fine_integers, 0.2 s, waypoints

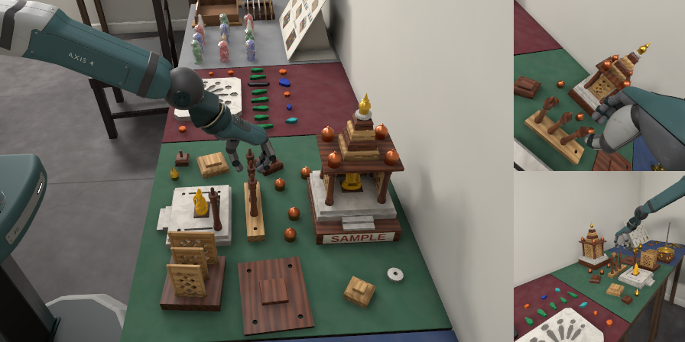R 664 54 179, -1 0 -100, 100 6 -1, 27, tips 15 26 124, 24 68 125, 7 68 125. Base. Camera 685 -630 766, -1 75 -66, 100 -2 -4
66442,5378,17869,-21490,-22791,78,2749,1541,2559,12448,2372,6795,12544,680,6822,12519,0,0,0

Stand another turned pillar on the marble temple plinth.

66680,5616,17559,-21444,-22880,-21,2816,1557,2482,12456,2372,6840,12545,679,6819,12520,-1,0,3
